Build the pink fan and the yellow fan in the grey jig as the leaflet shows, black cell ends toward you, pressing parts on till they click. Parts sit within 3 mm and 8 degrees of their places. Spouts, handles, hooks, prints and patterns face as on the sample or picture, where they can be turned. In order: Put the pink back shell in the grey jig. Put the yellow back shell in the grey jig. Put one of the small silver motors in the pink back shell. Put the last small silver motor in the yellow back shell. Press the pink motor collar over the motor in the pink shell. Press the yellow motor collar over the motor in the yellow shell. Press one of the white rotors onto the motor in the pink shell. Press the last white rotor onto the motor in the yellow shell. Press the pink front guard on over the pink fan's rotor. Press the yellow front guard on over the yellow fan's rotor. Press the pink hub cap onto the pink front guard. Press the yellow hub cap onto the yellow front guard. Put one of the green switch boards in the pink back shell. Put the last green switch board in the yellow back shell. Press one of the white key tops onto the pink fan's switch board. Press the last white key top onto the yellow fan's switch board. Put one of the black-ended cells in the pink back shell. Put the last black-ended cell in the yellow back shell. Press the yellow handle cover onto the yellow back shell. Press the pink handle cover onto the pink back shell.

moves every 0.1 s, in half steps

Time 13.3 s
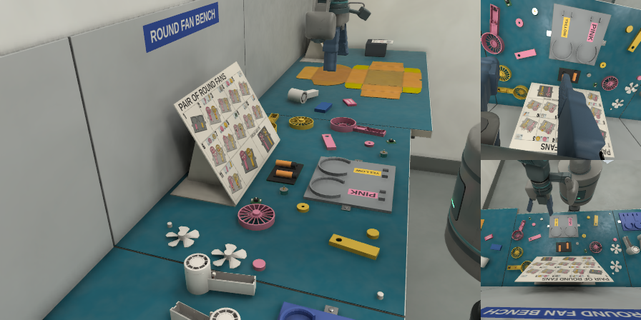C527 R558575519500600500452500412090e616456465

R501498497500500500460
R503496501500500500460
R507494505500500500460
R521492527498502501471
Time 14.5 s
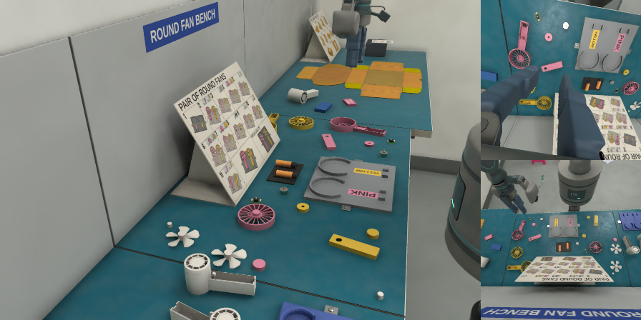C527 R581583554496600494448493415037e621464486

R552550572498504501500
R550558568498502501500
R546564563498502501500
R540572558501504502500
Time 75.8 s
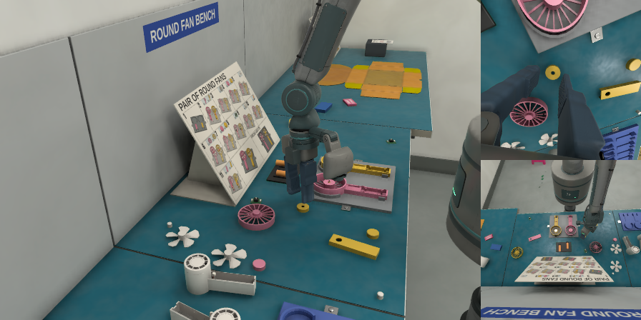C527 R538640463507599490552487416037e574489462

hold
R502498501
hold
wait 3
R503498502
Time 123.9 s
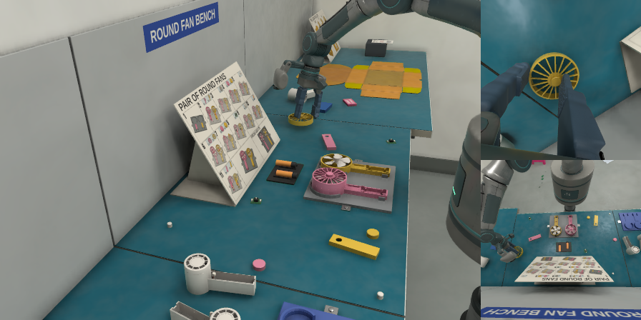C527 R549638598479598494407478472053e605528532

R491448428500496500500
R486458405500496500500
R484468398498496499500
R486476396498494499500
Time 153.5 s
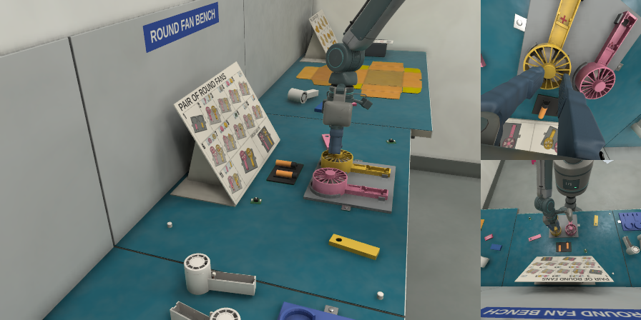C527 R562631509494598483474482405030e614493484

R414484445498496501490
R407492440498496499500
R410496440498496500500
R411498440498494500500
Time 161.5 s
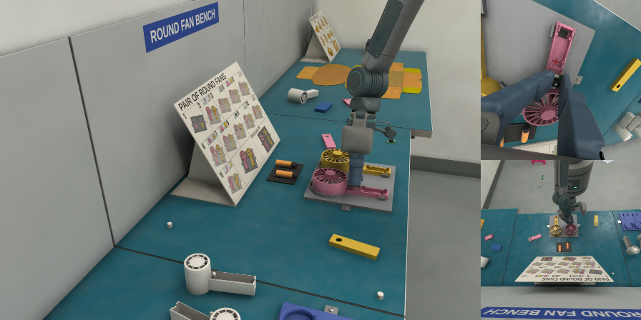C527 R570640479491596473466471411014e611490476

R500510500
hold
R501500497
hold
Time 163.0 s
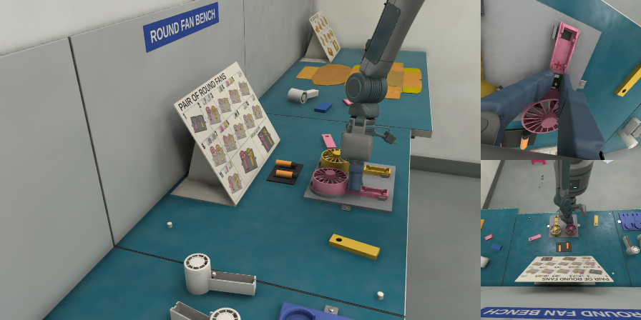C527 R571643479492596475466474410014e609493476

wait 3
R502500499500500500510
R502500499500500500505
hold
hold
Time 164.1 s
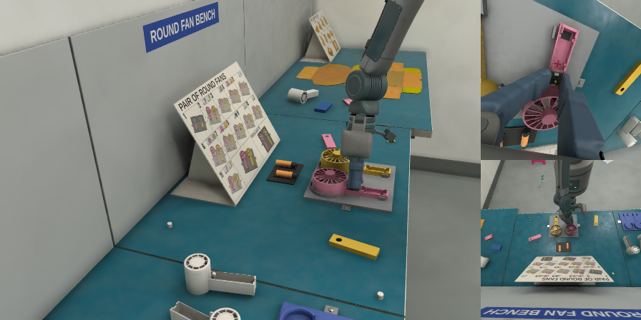C527 R571640479492596475466474410019e610491476

R509458507500498500500
R518460525500496500500
R532470548502492499500
R546480571502488499500
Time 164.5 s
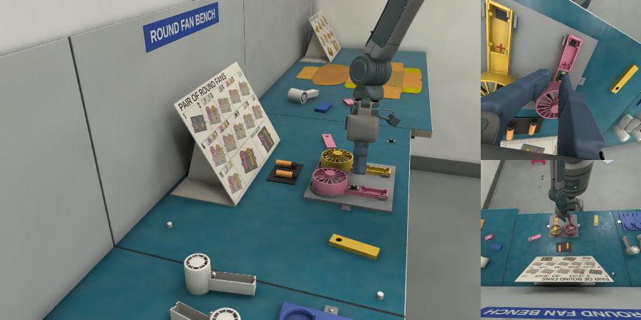C527 R574634484493597475469474409019e615486477

R556488585502488499503
R557492589502486499500
R556494588504486499500
R557496587504486499500
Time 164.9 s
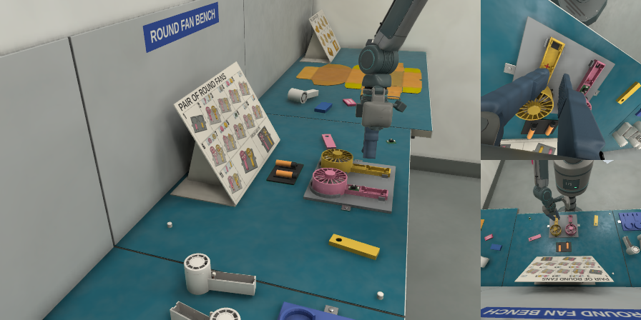C527 R587632505496597476479475405022e623486487

R557498588504486499500
R557498589504486499500
R556500588504486499500
R557502587504488499500
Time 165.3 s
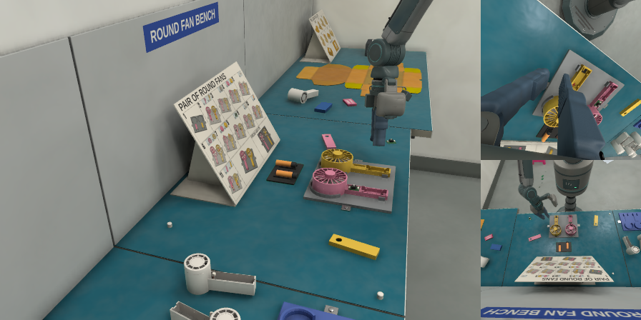C527 R599632524498597477489477403022e631488497

R557504586504488500500
R555506585504486500500
R555508586504486500500
R554512585504488500500
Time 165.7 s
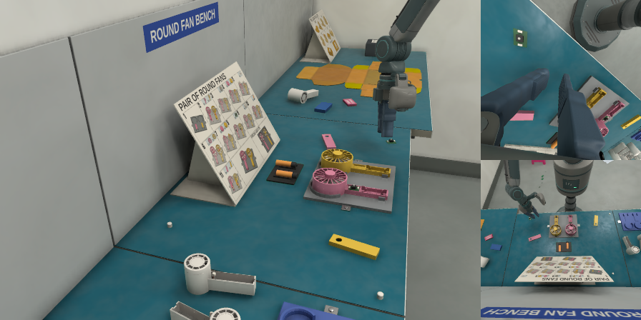C527 R610634542499598478498478402022e639493506

R554514583504490500500
R550520578504490498500
R541522563504492498500
R525520539
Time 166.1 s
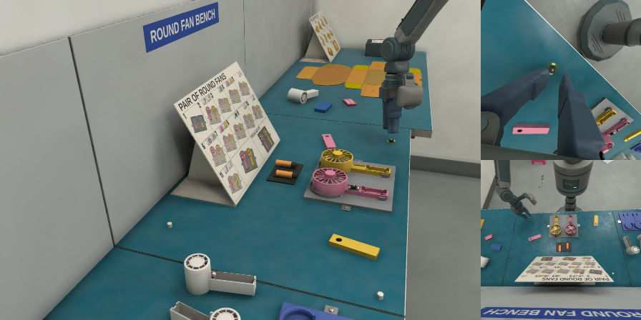C527 R619639558501598480504479402022e645501514

R511510517502498500500
R504502504
hold
hold
hold
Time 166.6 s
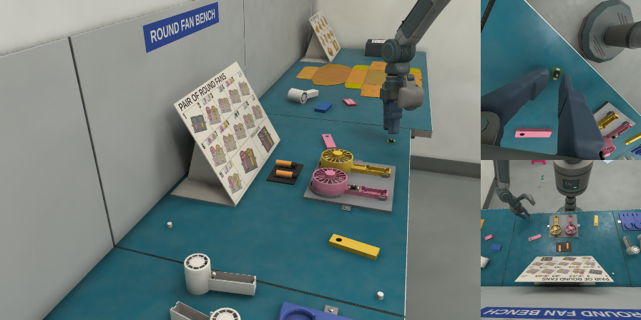C527 R620640559501598480505480402022e646503516

hold
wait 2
R500504494
R503514488500502500500
R503524484
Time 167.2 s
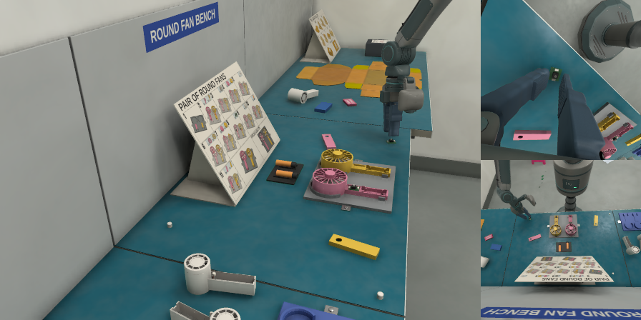C527 R620642558501598480504480402022e645504516

R503526488
R500522492
R500518496500502500500
R500512498
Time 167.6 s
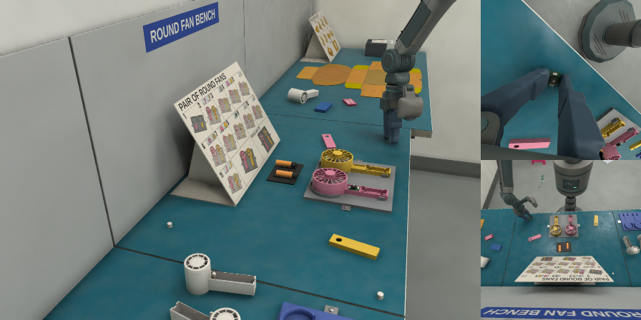C527 R620647557501598480503480402022e644507517

R500508498
hold
hold
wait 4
R502500496496500500490
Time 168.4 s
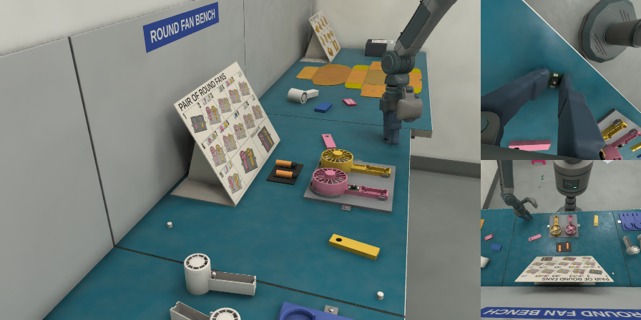C527 R620648557501598480503480402022e644508518

R502500498490500502490
R502500498488500502497
hold
R500500496500500500500
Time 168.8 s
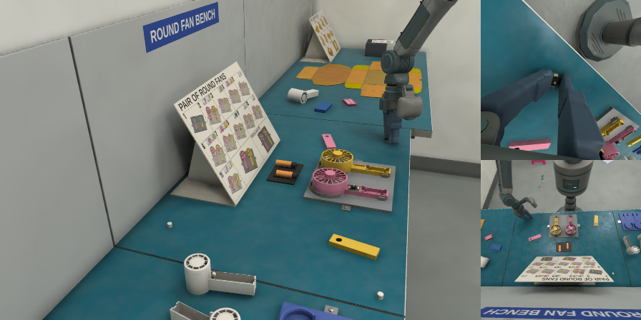C527 R621648557501597476503476403016e645510519

hold
hold
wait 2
R500498498498500500500
R502500498496500500500
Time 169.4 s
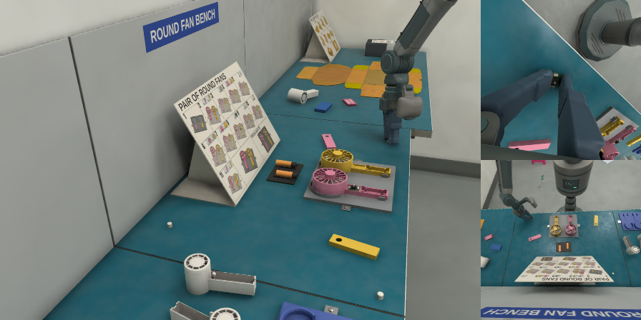C527 R620648557501597475503475403016e645510519

R502500498496500500500
R502500498
R502500498498500500496
hold
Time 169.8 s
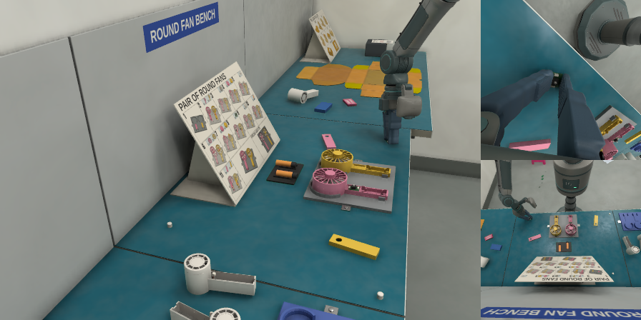C527 R621648557501596473503473404015e645511519

hold
R502500498502500500496
hold
hold
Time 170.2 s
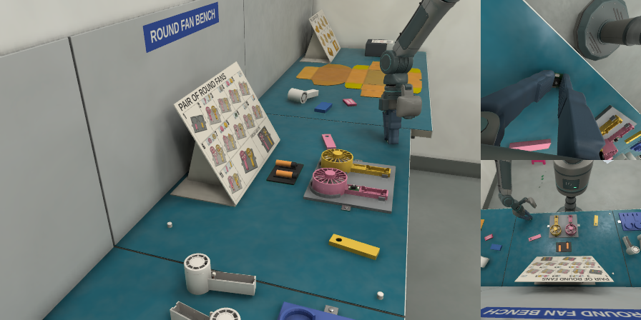C527 R621648557501596473503473404013e645511519

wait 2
R502498498
R502496498
R502490496
R500484496
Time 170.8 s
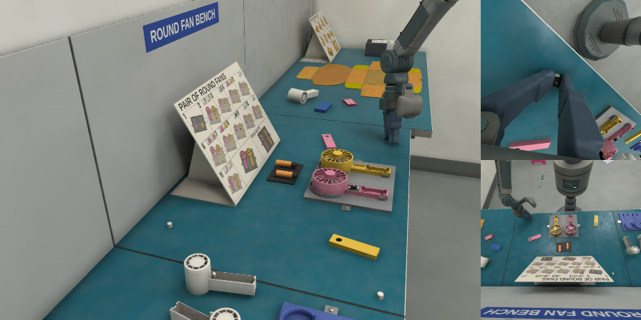C527 R621647557501596474503474404013e645510519

R500482498
hold
hold
hold
R500494496
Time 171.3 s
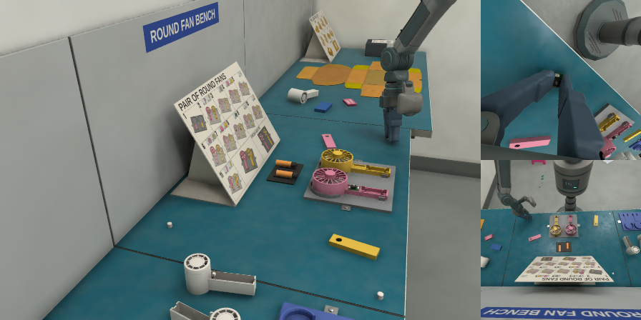C527 R621646557501596474503473404013e645509519

R498486494
R491474486500502500500
R473460465498508500500
R458454443498512500500
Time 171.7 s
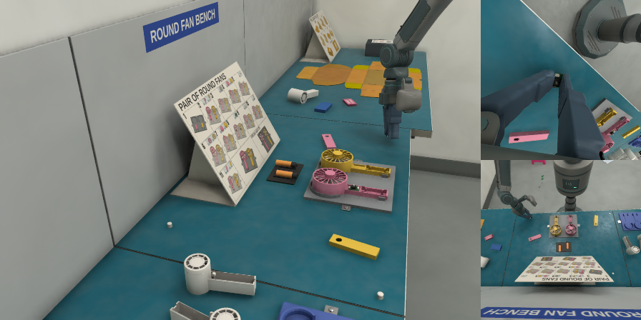C527 R618641554500596473501473404013e644505516

R443460425500516500500
R437470417498518500500
R434478413498520500500
R435482415498520500500
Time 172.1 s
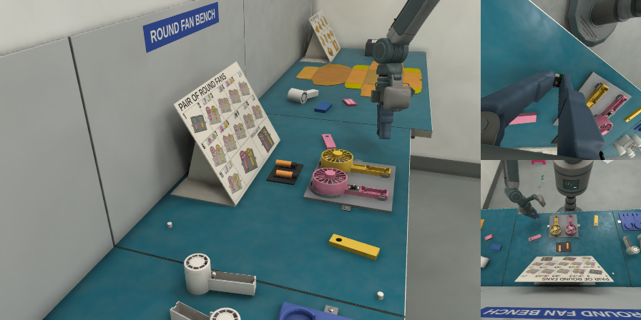C527 R605635537498596473488473404013e637495507

R434488413498518502500
R434492413498518502500
R433494413498520502500
R434498414498520500500
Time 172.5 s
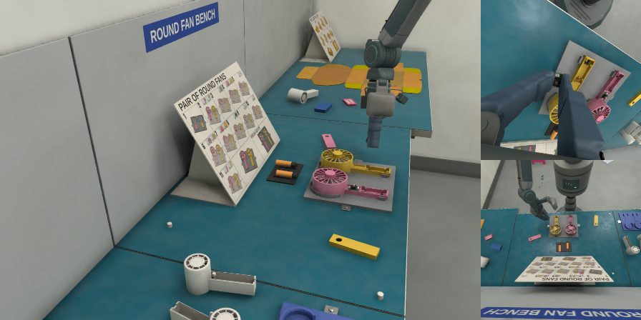C527 R592634520494596474475473407013e629490497

R438504419498518501500
R450514436499514502500
R473524465
R494530489
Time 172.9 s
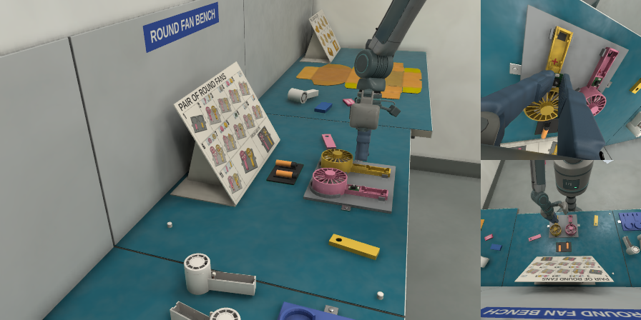C527 R581637507491596474466472410013e622491491

R503526501498500501500
R503514501
R501504497
hold
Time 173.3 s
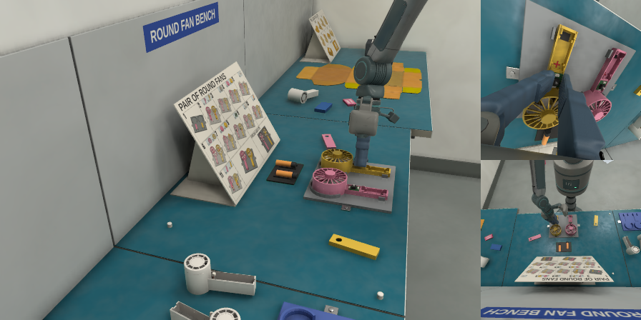C527 R581641507491596473466471410013e621494493

R501498497
hold
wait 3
R499500498
R498504501498502501500
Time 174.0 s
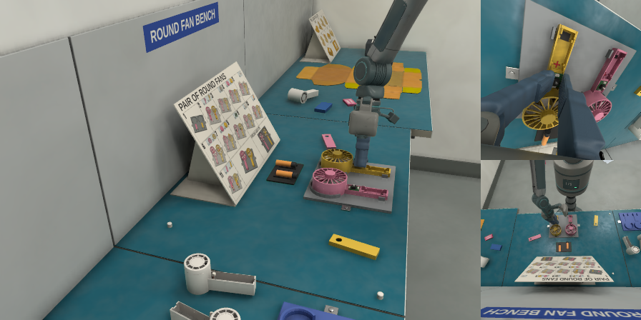C527 R581641507491596473466471410013e621495493

R498508501
R498508501498502501500
R499506498
hold
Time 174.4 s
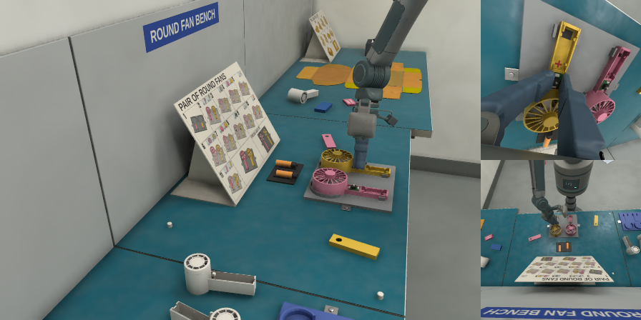C527 R581643507490595472465470411013e620497494

hold
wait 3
R501498497
R501494497
hold
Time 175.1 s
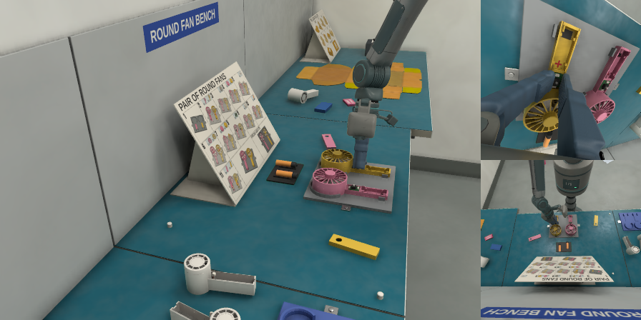C527 R581642507490595472465470411013e620496494

R500494496
hold
R501500497
R501504497
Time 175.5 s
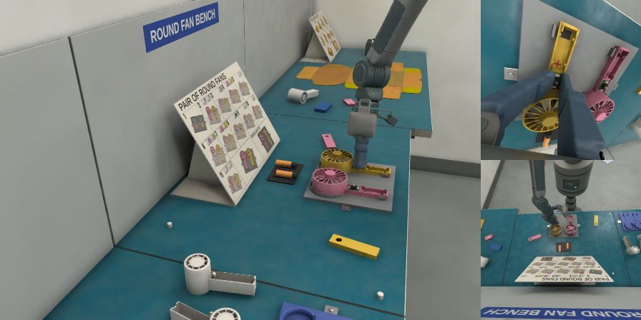C527 R581642507490595472465470411013e620496494

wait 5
R501498497
R501496497
R499494498
hold
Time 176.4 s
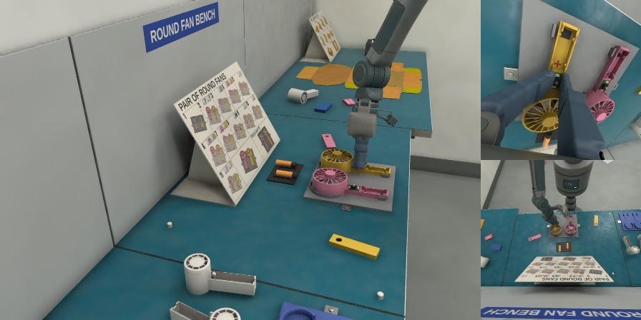C527 R581642507490595472465470411013e620496494

hold
R499500498
R500502500
R502502499
hold
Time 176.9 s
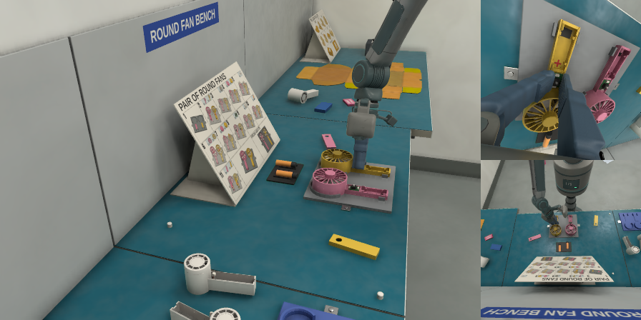C527 R580643507490595472465470411013e620497494

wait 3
R501500497500500500510
R501500497500500500505
hold
hold
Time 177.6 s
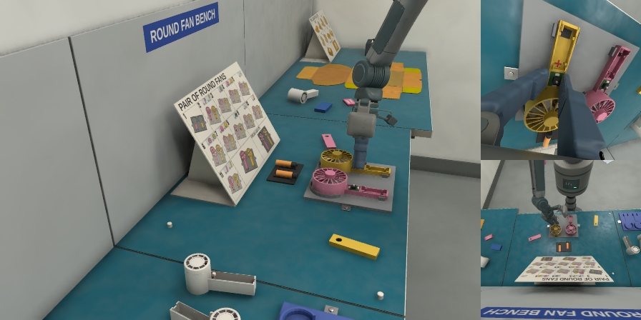C527 R580643507490595471465470411023e620497494

hold
R501498497502500499492
hold
hold
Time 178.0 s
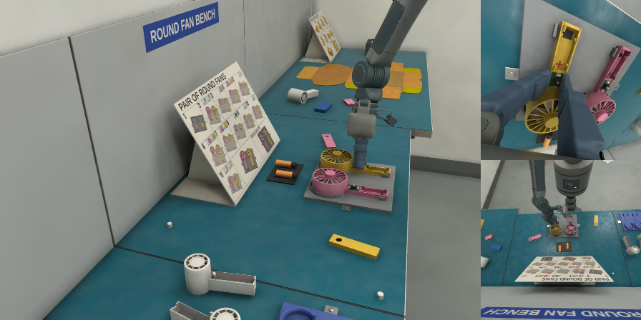C527 R581643508491596472465471411019e620497494

hold
hold
R500498496
R500492496500500500509
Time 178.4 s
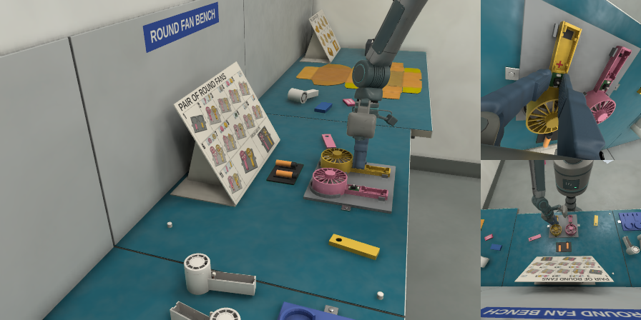C527 R581643508490596472465470411018e620497494

R500480496
R500464496
R499456485
R495460459498496501500
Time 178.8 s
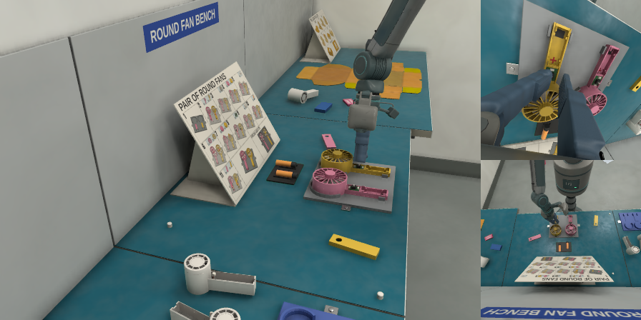C527 R580636506490596472465470411017e622492492

R491470431498492501500
R487480407498490501500
R483486391498488501500
R483490385498488501500
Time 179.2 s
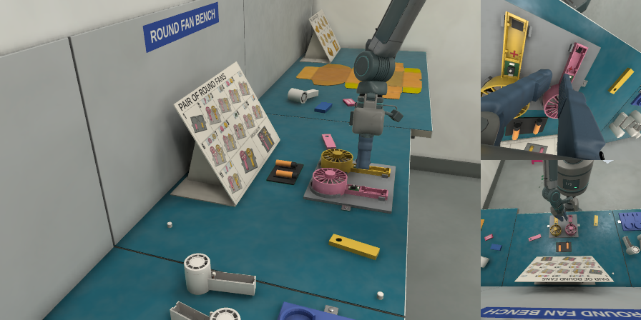C527 R577632486492595470473469409017e618486481

R484494386496488501500
R485496388496488501500
R486496388496488501500
R486496388499488502500
